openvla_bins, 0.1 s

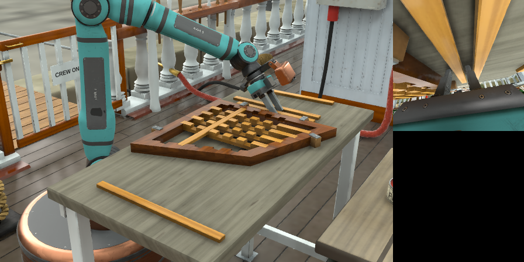R 283 -74 1639, 51 86 -3, 60 -33 73, 33. Camera 625, -1 -91 -41

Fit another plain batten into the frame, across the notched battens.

128 128 128 128 128 128 23
